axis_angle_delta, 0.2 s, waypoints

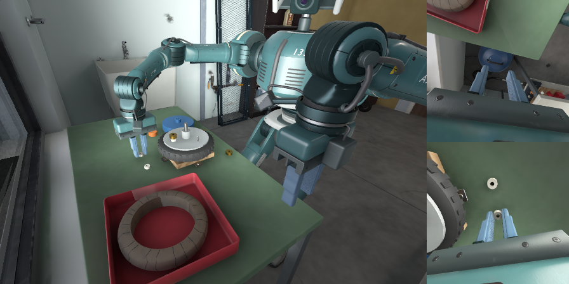R 587 -159 29, 0 -1 -100, 100 -5 0, 17. L 508 319 173, -1 1 -100, -99 10 1, 36. Base. Camera 781 415 412, -57 -64 -52, -76 65 3

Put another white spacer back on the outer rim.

right position: -4.3 2.8 7.7; rotation: 0.89 0.42 0.15 0.1; gripper: 1.3
left position: 0.0 0.0 0.0
base: 0.0 0.0 0.0
